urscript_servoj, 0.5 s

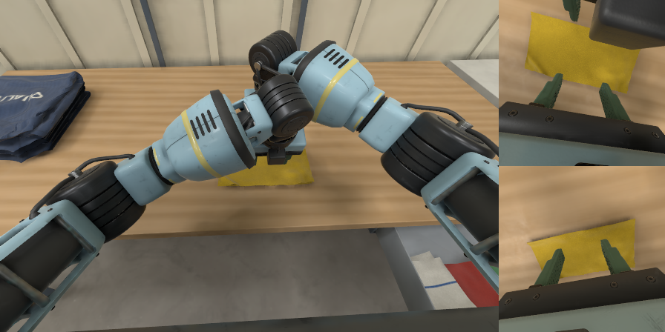R joints 101 8 -68 59 -117 96 45, 636 -73 917, 9 -2 -100, 1 -100 2, 62. L joints 91 -3 -67 82 43 -103 70, 536 -68 917, 32 1 -95, 1 -100 -1, 62. Torso joints 421. Base. Head -3 50. Camera 183 -3 1324, 64 -3 -77, -5 -100 0
servoj([1.7680, 0.1423, -1.1844, 1.0322, -2.0398, 1.6821, 0.7860]) # right
rq_move(112) # right
servoj([1.5924, -0.0512, -1.1640, 1.4247, 0.7461, -1.8061, 1.2248]) # left
rq_move(111) # left
set_torso([0.421])
set_base([0.000, 0.000, 0.0000])
set_head([-0.0497, 0.8807])

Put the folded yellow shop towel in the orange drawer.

servoj([1.7069, 0.1429, -1.2136, 1.0231, -2.0745, 1.6077, 0.7952]) # right
servoj([1.5368, -0.0421, -1.2009, 1.3748, 0.6910, -1.7095, 1.1988]) # left
set_base([0.000, 0.000, -0.0001])
